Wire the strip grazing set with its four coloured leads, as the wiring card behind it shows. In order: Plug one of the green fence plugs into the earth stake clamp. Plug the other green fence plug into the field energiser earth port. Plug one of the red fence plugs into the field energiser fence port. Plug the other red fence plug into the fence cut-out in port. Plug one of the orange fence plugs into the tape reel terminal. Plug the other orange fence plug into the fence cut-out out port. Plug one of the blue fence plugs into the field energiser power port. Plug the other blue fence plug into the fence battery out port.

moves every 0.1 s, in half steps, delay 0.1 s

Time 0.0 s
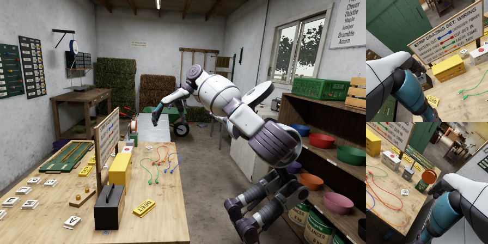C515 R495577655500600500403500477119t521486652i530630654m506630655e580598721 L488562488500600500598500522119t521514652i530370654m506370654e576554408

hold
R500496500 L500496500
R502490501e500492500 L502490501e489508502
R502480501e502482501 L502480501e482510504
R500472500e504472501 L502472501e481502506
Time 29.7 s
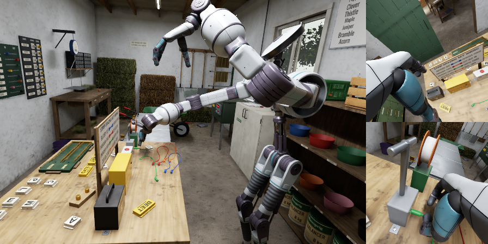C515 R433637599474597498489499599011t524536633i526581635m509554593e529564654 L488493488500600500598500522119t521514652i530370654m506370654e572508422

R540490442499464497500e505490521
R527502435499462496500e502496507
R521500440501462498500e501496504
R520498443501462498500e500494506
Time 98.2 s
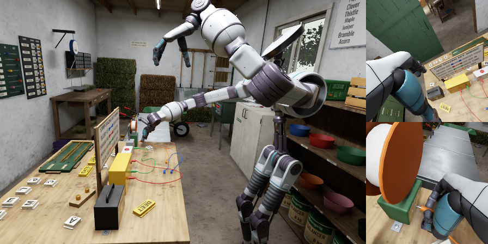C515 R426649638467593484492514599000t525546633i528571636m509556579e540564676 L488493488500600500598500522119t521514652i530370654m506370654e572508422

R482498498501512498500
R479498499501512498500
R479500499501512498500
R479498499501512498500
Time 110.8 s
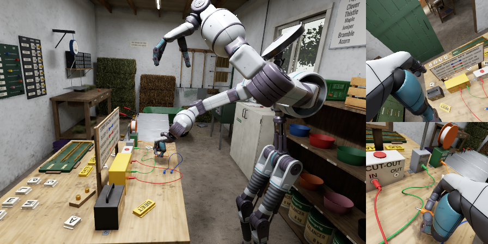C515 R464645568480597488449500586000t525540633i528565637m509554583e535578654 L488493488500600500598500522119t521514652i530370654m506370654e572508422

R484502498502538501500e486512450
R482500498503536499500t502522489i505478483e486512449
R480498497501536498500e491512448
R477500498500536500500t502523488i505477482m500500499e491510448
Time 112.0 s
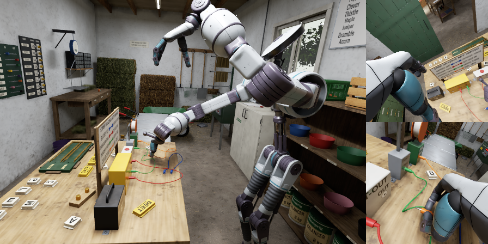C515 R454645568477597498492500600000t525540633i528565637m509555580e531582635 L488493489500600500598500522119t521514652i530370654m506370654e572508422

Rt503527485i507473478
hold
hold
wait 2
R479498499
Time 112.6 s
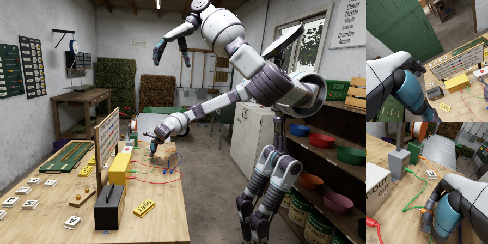C515 R454645568477597498492500600000t525540633i528565637m509555579e531582635 L488493488500600500598500522119t521514652i530370654m506370654e572508422

R458498500
R442498501
R438500502
R436500501e483480464
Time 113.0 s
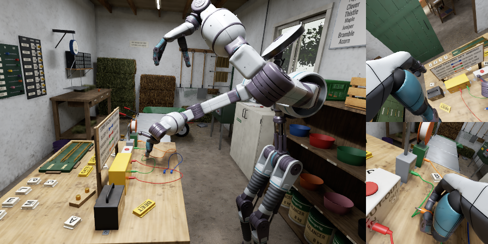C515 R446645568478597498492500600000t525540633i528565637m509555579e529580632 L488493488500600500598500522119t521514652i530370654m506370654e572508422

R439502500500498500500e483478464
R455510501
R475520500
R489516500
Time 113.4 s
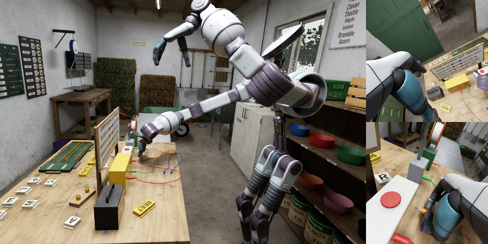C515 R434647569479598498491500600000t525540633i528565637m509555579e526577623 L488493488500600500598500522119t521514652i530370654m506370654e572508422

hold
R500500500
Ri507473477
R500500500
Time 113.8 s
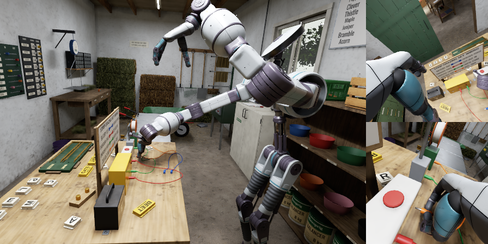C515 R434648569478598498491500600000t525540634i528565637m509555579e526577623 L488493489500600500598500522119t521514652i530370654m506370654e572508422

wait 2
R496500499
R494500500
R492500499
R492500499
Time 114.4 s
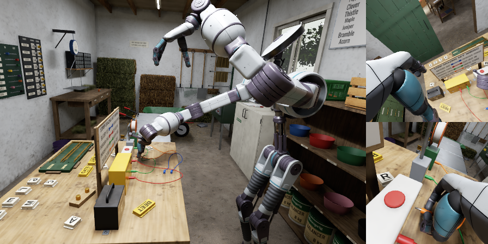C515 R433648568478598498491500600000t525540633i528565637m509555579e526577622 L488493488500600500598500522119t521514652i530370654m506370654e572508422

R494498500
R494498500
R496500501
hold
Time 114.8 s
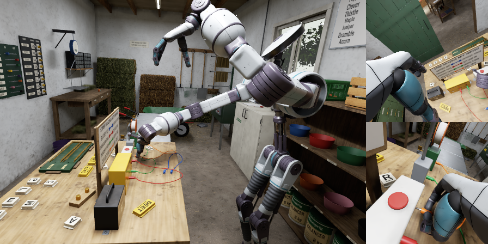C515 R432648568478597498491500600000t525540633i528565637m509555579e525577621 L488493488500600500598500522119t521514652i530370654m506370654e572508422

hold
hold
hold
hold
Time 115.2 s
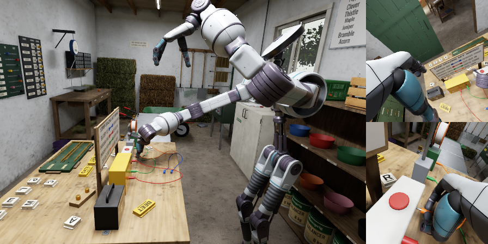C515 R431648568478597498491500600000t525540633i528565637m509555579e525577621 L488493488500600500598500522119t521514652i530370654m506370654e572508422

hold
hold
R492502499500508500500
R484502498500514500500
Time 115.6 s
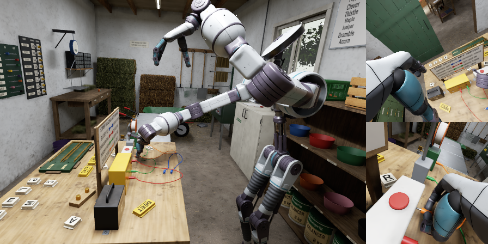C515 R431648568478597498491500600000t525540633i528565637m509555579e525577621 L488493488500600500598500522119t521514652i530370654m506370654e572508422

R479502499500516500500
R477502498501514498500
R477502500500514500500t503527485i507472476
R474502501500514500500
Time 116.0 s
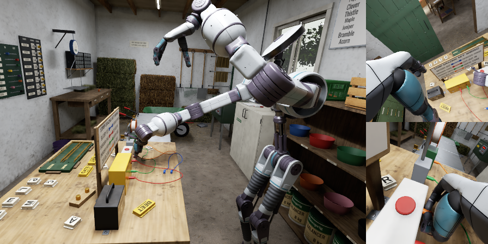C515 R429648567478598500500500600000t523540633i528565637m509555579e525576613 L488493488499600500598501522119t521514652i530370654m506370654e572508422

R482504502500510500500
hold
hold
hold
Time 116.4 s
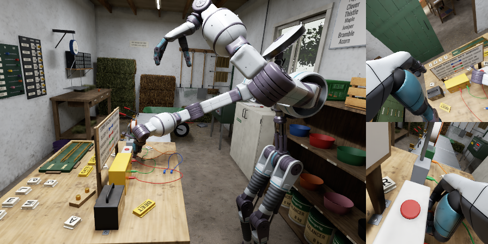C515 R427648567478597501506500600000t521541633i527565637m509555579e524575609 L489493488499600500598501522119t521514652i530370654m506370654e572508422

R490502503501494498500
R494502504501488498500
R499502504500484500500
R502502505500486500500t507527484i507473477
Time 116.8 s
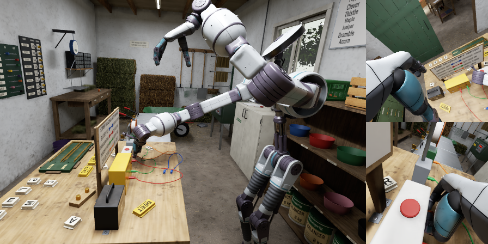C515 R427648567478597500500500600000t521541633i528565637m509555579e524576613 L488493488499600500598501522119t521514652i530370654m506370654e572508422

R505502504501490498500
hold
hold
Rt503521489i505479484 L520512492t500499500i500501500m500502500e519496481
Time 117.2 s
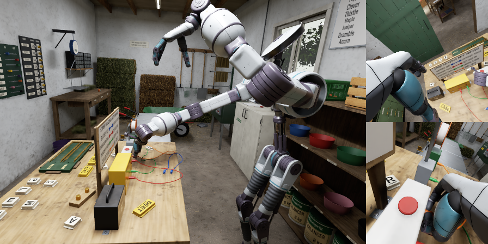C515 R428648568478597499494500600000t523540633i528564637m509555579e525576616 L487493488500600500598500522119t521514652i530370654m506370654e572508422

Rt501508497i502492496 L539524486t500495501i500505501m500505500e546490459
Rt499500500i500500501 L559536478t500492501i500508501m500508500e574478441
Rt500499500 L571540472500500500500t500490501i500510501m500510500e591472434
Ri500501500 L575546469t500490500i500510500m500511500e588492438
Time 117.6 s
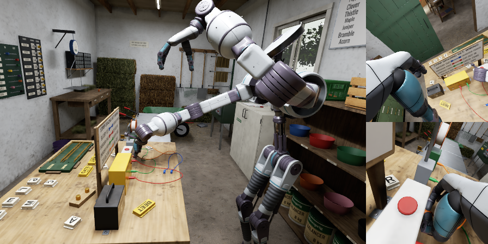C515 R428648568478598499494500600000t523539634i529564637m509555579e525576616 L494498486499600499598501522113t522509653i530376655m506375654e581506415

R502502501t500499499i500502500e499496504 L574548471t500489500i500510500m500511500e575516448
R503494503t499498499i499504500e497492509 L571550472t500489500i500510500m500511500e567528454
R506478506t499495499i498509499m500499504 L569546471t500489500i500510500m500511500
R523464506t501493500i498514498m500499508 L571546472t500489500i500511500m500511500
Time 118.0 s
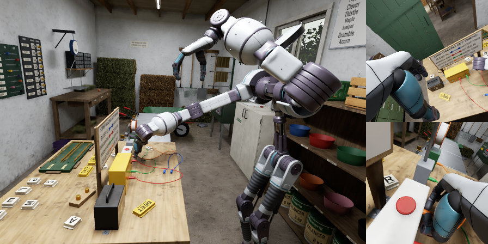C515 R428647568478598499494499600005t523537633i527568638m509555579e524575618 L511509479499600499598501522083t522494653i530391655m506390654e601509401

R540452506t501493500m500498509 L573546473503498499500t500489500i500510500m500511500
R557452505500490500500t501498500m500500508 L576546472506490500500t500490500i500511500m500511500
R565460508501478498500t501501500m500500506 L575548469510484501500t500491500i500511500m500511500
R562472511501468498500t500503500e514492588 L573548468514480503500t500491500i500511500m500511500
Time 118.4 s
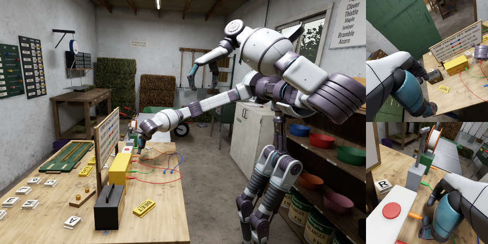C515 R436639569477597499492500600017t524530633i526580636m509553589e525575627 L524518474499600501597501524059t522482653i530402655m506402655e613514395

R551478512499464497500t500503500e513486583 L573548468516478503500t500491500i500511500m500511500
R547482510499464496500t500503500i500500499e515486577 L575548469518476504500t500491500i500506500m500511500
R547486510499464496500t500503500m500501501e517488572 L572546470515478505500t500490500i500506500m500505500
R545486511499464497500e520484571 L562540473509486503500t500501500i500503500m500501500
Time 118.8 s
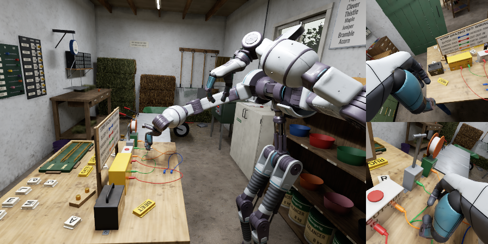C515 R448634571479598494468499595014t524533633i526581636m509554592e528573644 L540528467494599512592501539035t522472653i530415655m506416655e636519389

R544484513501464498500 L550532479506492502500t500490498i500511498m500504499
R546486514501464498500 L527518490t499500500i500502500m500502500
R550488513499466496500 L508508496501498498500t500496500
R547486512499474497500 Lt501492498i500504499m500503499
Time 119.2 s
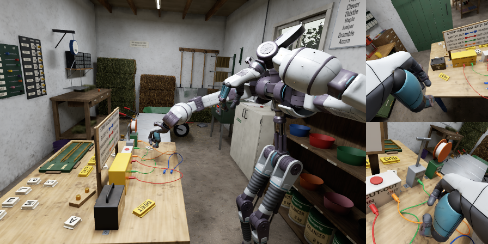C515 R458630573482598490445499583012t524535633i526581635m509555593e533570658 L550535463490598517589501546022t522464652i530423654m506421654e655520387

R541486510499484497500 Lt502478493i500514495m500508497
R526492505 Lt500501500i500499500m500499500
Lt499508503
R501500498500500500500 Li500490503
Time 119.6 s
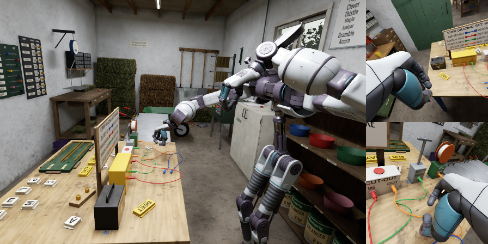C515 R466628576485598487434500575012t524535633i526581635m509555593e537568667 L550535463491598517589500546003t523452649i530430652m506425653e654520387

hold
Lt500501500
R499500502
hold
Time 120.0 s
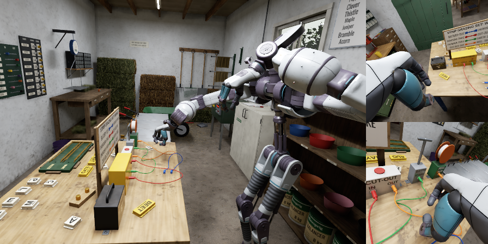C515 R466628575485598487434500575012t524535633i526581635m509555593e537568667 L550535463491598517589500546023t521464653i530420655m506420654e654520387

hold
R502500501e497492501
hold
R499500502
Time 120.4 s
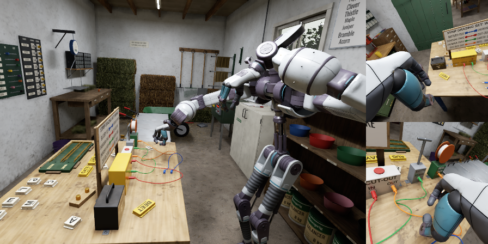C515 R466628575485598487434500575012t524535633i526581635m509555593e537567667 L550535463491598516589500546023t521464653i530420655m506420654e654520387

hold
hold
hold
B500503500
B500506499
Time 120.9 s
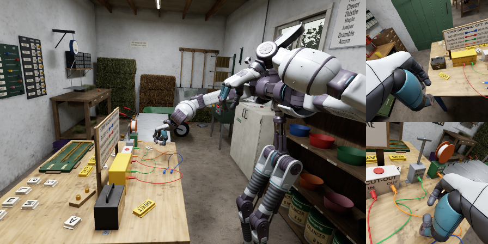C515 R466628576485598487434500575012t524535633i526581635m509555593e537567667 L550535463491598516589500546023t521464653i530420655m506420654e654520387

L501502498 B500510498
B501513497
B501516497
B501519497
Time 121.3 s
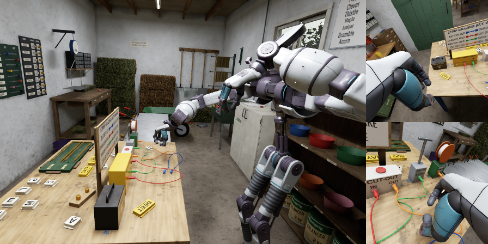C515 R467628573485598487435500576012t524535633i526581635m509555593e538567663 L550535460491598516589500546023t521464653i530420655m506420654e654520382

B501522497
B501524496
B501527495
L501500498 B501529494
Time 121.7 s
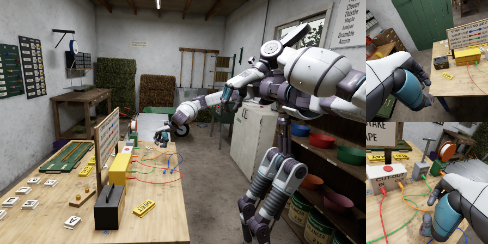C515 R469628566485598487435500576012t524535633i526581635m509555593e540567657 L551535453492598516589500545023t521464653i530420655m506420654e654520375

B502532494
B502534494
B502536494
B502537494
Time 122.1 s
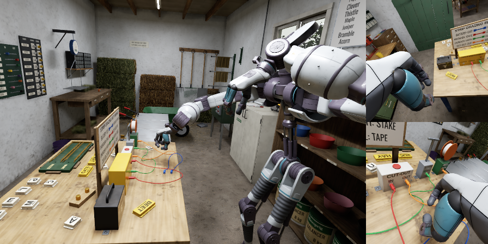C515 R471628556485598487437500577012t524535633i526581635m509555593e544567646 L551535442492598517590500544023t521464653i530420655m506420654e653520362

B502538493
B502539493
B502540493
B502541493
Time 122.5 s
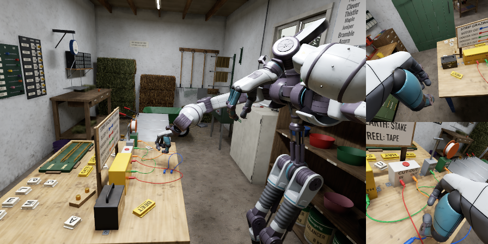C515 R474628543485598488438500579012t524535633i526581635m509555593e549567628 L552535426492598517591500542023t521464653i530420655m506420654e651520342

B502541493
B502541493
B502541493
B502541492
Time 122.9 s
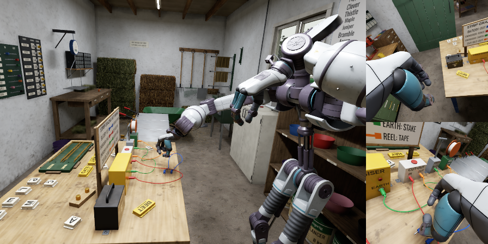C515 R477628529484598488440500580012t524535633i526581635m509555593e554567614 L552535411493598517592500540023t521464653i530420655m506420654e650520325

B502540492
B502538493
B501537494
B501536494
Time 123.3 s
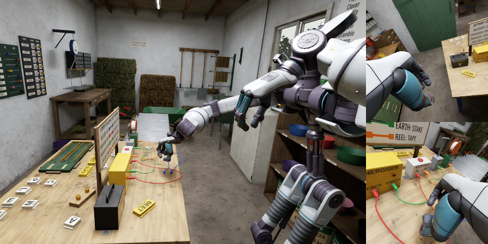C515 R479628518484598489441500581012t524535633i526581635m509555593e557567603 L551535398493598517592500538023t521464653i530420655m506420654e648520313

B502534494
B502532494
B501530495
B501528495
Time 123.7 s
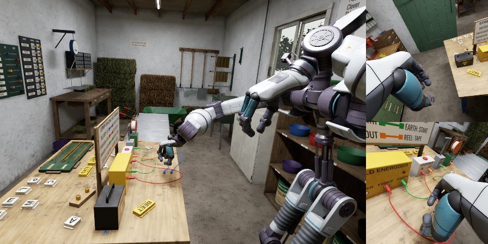C515 R481628506484598489443500582012t524535633i526581635m509555593e561567588 L551535384493598517593500536023t521464653i530420655m506420654e646520296

B501525496
B501522496
B501519497
B501516497
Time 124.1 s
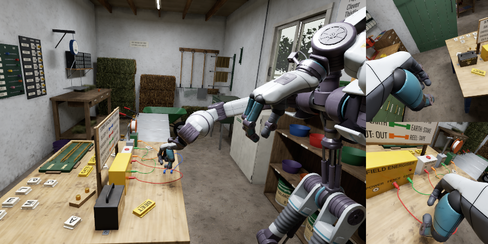C515 R482628498484598489444500583012t524535633i526581635m509555593e563567579 L551535376493598518594500535023t521464653i530420655m506420654e645520286

B501513497
B501510498
B500507499
hold
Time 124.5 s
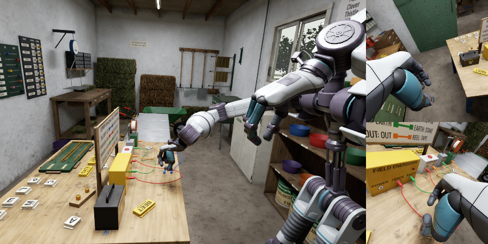C515 R482628494484598489445500583012t524535633i526581635m509555593e564567576 L550535372494598518594500534023t521464653i530420655m506420654e644520283

hold
hold
hold
hold
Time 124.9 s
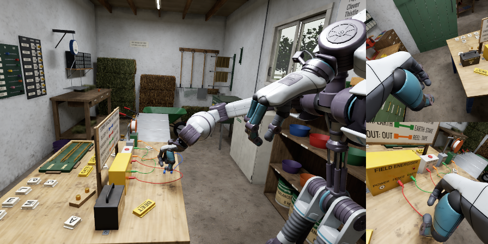C515 R482628493484598489445500583012t524535633i526581635m509555593e564567575 L551535371493598518594500534023t521464653i530420655m506420654e644520282

hold
hold
hold
hold
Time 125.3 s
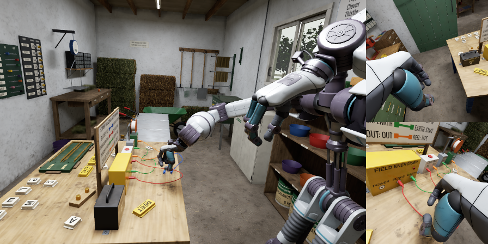C515 R482628493484598489445500583012t524535633i526581635m509555593e564567575 L550535371494598518594500534023t521464653i530420655m506420654e644520282

R505504521500494500500
R508508543500488500500
R513512570500480500500
R517514584500470500500e566466585
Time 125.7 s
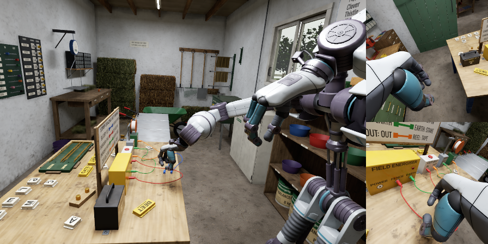C515 R483629497484598489441500581012t524535633i526581635m509555593e567566579 L550535371494598518594500534023t521464653i530420655m506420654e644520282

R519514590500466500500e574458590
R518512583498464499500e577458582
R515514577498462499500e576462573
R513514577500462500500e575460569
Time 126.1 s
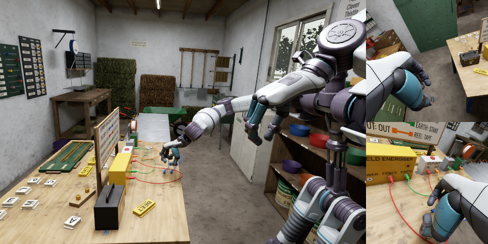C515 R487632516488598485422500563012t524535633i526581635m509555593e585557600 L551535371493598518594500534023t521464653i530420655m506420654e644520282

R516516580500462500500e576460563
R516514582497464501500e574458556
R516522580497466501500
R515534573498470499500
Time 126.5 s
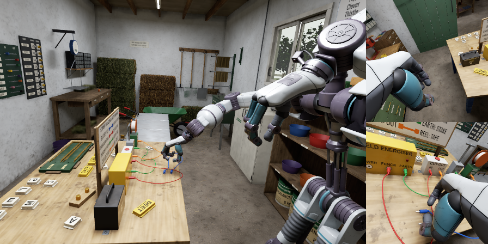C515 R490635530492598483410500543012t524535633i526581635m509555593e596551609 L550535371493598518594500534023t521464653i530420655m506420654e644520282

R510544550498480499500
R503542529500490500500
R501530509500496500500
hold
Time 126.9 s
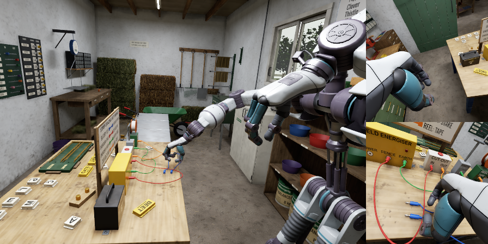C515 R493643541495598482404500529012t524535633i526581635m509555593e603548613 L551535371493598517594500534023t521464653i530420655m506420654e644520282

hold
hold
hold
hold
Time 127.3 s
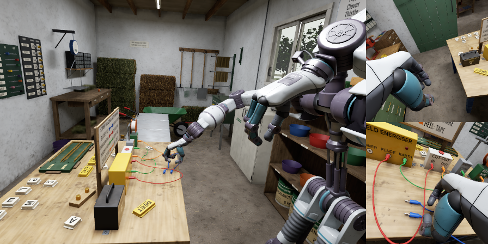C515 R493644542495598482404500528012t524535633i526581635m509555593e603549613 L551535371494598517594500534023t521464653i530420655m506420654e644520282

hold
R499502497
hold
hold
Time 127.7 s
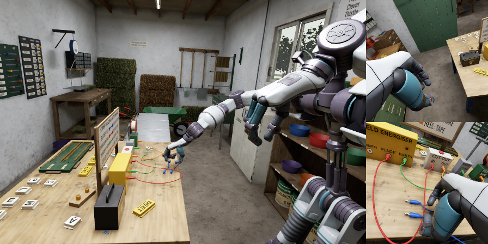C515 R492644541495598482404500528012t524535633i526581635m509555593e603549613 L550535371494598517594500534023t521464653i530420655m506420654e644520282

hold
R500516489
R498532480500502500500
R499544474500504500500
R495544477500506500500
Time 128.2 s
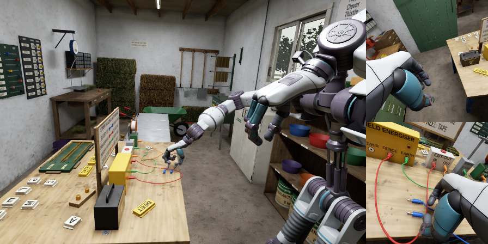C515 R492647539495598482404500528012t524535633i526581635m509555593e602551612 L551535371494598517594500534023t521464653i530420655m506420654e644520282

R497538484
R500530494e490508492
R502522501
R499518502
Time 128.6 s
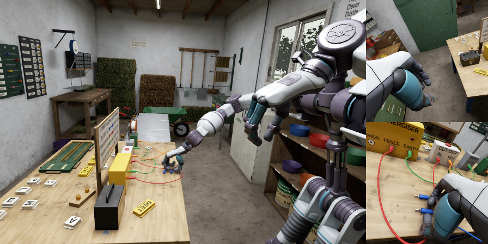C515 R492655536495598482405501531012t524535633i526581635m509555593e599556609 L550535371494598517594500534023t521464653i530420655m506420654e644520282

hold
R501504498
Rt500501499i500497499m500500499
Rt501505498i501494498m500499496
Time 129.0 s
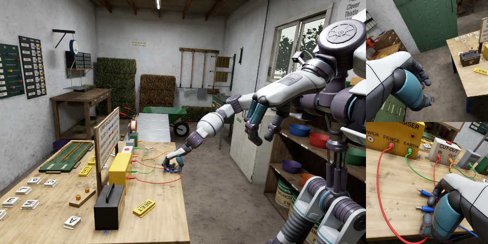C515 R492657536494598482405500531012t524536633i526581635m509555593e598556608 L550535371494598517594500534023t521464653i530420655m506420654e644520282

Rt501510496i502489495
Rt502518493i503483492m500500496
R500502500t503521490i504481490m500500496
Rt503520491i504482491m500500496
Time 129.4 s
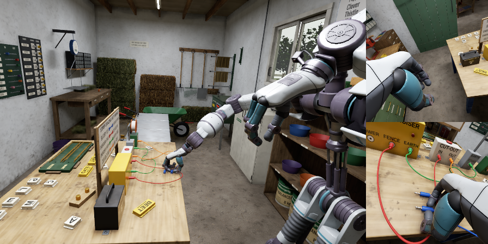C515 R492658536494598482405500531000t525544630i528572631m509554589e598556608 L550535371494598517594500534023t521464653i530420655m506420654e644520282

Rt503520490i504481490m500500496
Rt502521490i504479489m500500496
Rt502522489i504478488m500500496
Rt503522488i505477487m500500496
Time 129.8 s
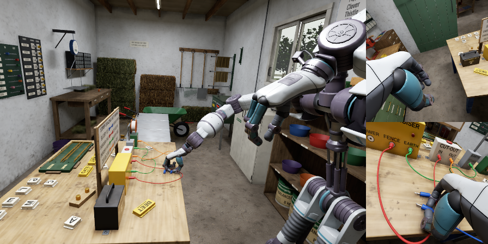C515 R492658536494598482405500531000t526546631i527571633m509554584e598556608 L550535371494598517594500534023t521464653i530420655m506420654e644520282

hold
R498502499t502523487m500501498
R500492500
R500478500
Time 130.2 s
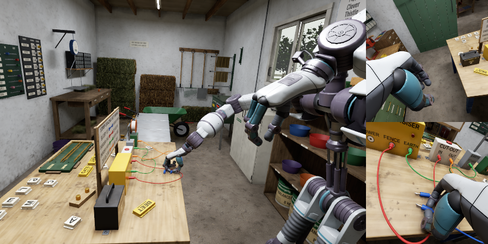C515 R492657536494598482405500531000t525546631i527571634m509554580e598556608 L550535371494598517594500534023t521464653i530420655m506420654e644520282

R497458497500502500500
R494446492500506500500
R487456470500518500500
R478474448500528500500
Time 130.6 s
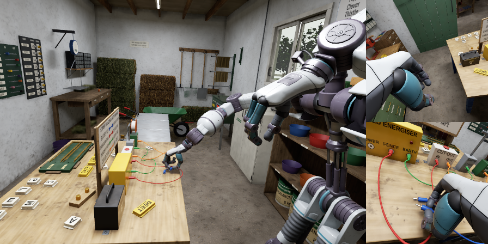C515 R491649535494598482406500534000t525546632i527571635m509555579e598554609 L550535371494598517594500534023t521464653i530420655m506420654e644520282

R472490435500534500500e438536453
R469496436502538501500
R473498439502540501500
R476500443503540499500
